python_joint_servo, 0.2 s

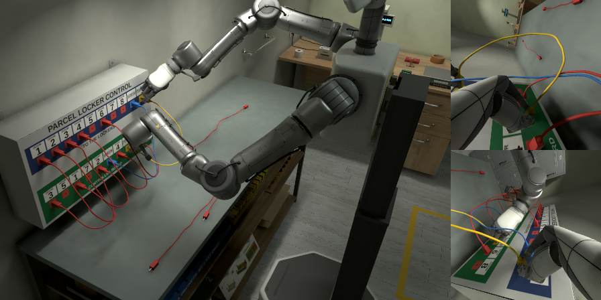R joints 107 16 -114 74 54 -11 23, 769 214 344, 64 3 -77, -1 100 3, 3, tips 16 36 134, 18 63 136, 7 49 68, -11 46 61. L joints 35 44 -20 85 80 -59 -88, 768 318 176, 64 -3 -77, 1 100 -3, 3, tips 16 -36 135, 18 -63 136, 7 -49 69, -11 -47 61. Torso joints 874. Base. Camera -100 1295 1028, 37 -75 -56, -89 -46 3
right.servo_j([1.870, 0.287, -1.985, 1.291, 0.942, -0.198, 0.394])
right.gripper.move(0.003)
right.move_thumb(0.016, 0.036, 0.134)
right.move_index(0.018, 0.063, 0.136)
right.move_middle(0.007, 0.049, 0.068)
right.move_ring(-0.011, 0.046, 0.061)
left.servo_j([0.612, 0.766, -0.343, 1.476, 1.397, -1.022, -1.529])
left.gripper.move(0.003)
left.move_thumb(0.016, -0.036, 0.135)
left.move_index(0.018, -0.063, 0.136)
left.move_middle(0.007, -0.049, 0.069)
left.move_ring(-0.011, -0.047, 0.061)
torso.move(0.874)
base.move(0.000, 0.000, 0.000)

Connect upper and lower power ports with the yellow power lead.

right.servo_j([1.885, 0.264, -2.023, 1.252, 0.994, -0.160, 0.375])
right.gripper.move(0.000)
right.move_thumb(0.015, 0.045, 0.132)
right.move_index(0.019, 0.056, 0.133)
right.move_middle(0.007, 0.048, 0.068)
left.servo_j([0.632, 0.756, -0.348, 1.441, 1.403, -1.024, -1.548])
left.gripper.move(0.000)
left.move_thumb(0.017, -0.046, 0.132)
left.move_index(0.019, -0.052, 0.133)
left.move_middle(0.007, -0.048, 0.068)
left.move_ring(-0.011, -0.046, 0.060)
